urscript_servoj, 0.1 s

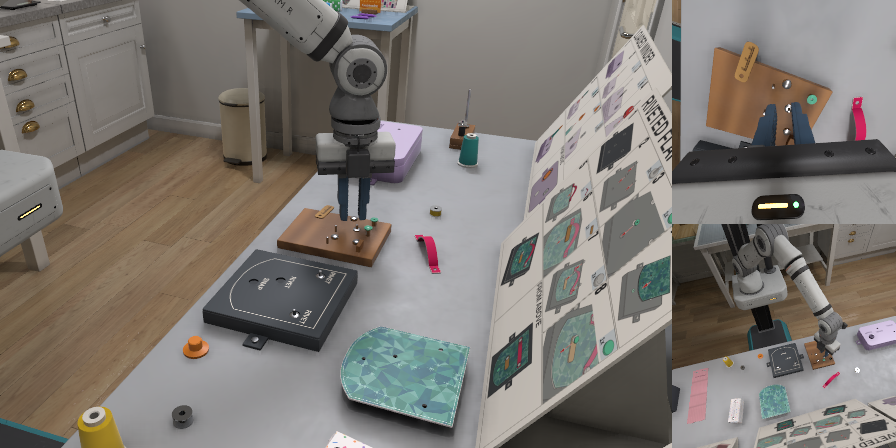R joints -25 49 81 1 50 91, 637 272 46, 0 1 -100, 92 40 1, 17. Torso joints 537. Camera 845 -495 472, -25 83 -49, 95 30 2
servoj([-0.4375, 0.8626, 1.4062, 0.0115, 0.8671, 1.5920])
rq_move(215)
set_torso([0.537])

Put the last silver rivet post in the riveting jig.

servoj([-0.4391, 0.8615, 1.4101, 0.0096, 0.8577, 1.5925])
